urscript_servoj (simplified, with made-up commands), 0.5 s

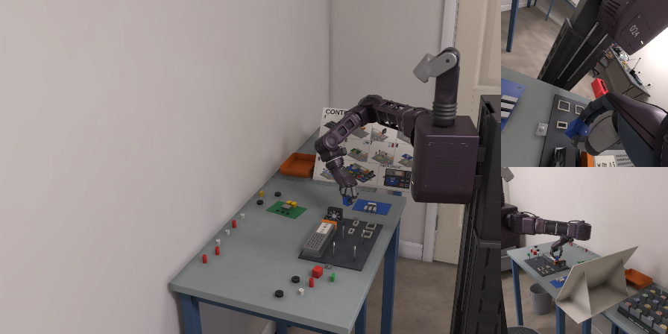R joints 84 61 -101 119 117 -72 -88, 316 -158 99, 0 0 -100, -74 68 0, 18, tips 13 22 104, 20 53 106, 5 53 106, -9 35 47, -18 35 43. Torso joints 651. Base. Camera 268 1549 992, 20 -89 -41, -98 -20 -5
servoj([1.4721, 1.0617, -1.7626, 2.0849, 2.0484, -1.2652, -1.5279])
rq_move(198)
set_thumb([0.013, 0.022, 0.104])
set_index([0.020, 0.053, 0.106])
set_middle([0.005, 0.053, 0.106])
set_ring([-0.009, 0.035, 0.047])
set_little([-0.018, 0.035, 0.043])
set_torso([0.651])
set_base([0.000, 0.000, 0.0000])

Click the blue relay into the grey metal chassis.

servoj([1.4755, 0.8785, -2.0050, 2.2842, 1.8630, -1.2094, -1.6445])
rq_move(245)
set_thumb([0.014, 0.031, 0.102])
set_index([0.019, 0.049, 0.104])
set_middle([0.005, 0.048, 0.104])
set_little([-0.018, 0.034, 0.043])
set_torso([0.649])
set_base([0.000, 0.000, 0.0002])
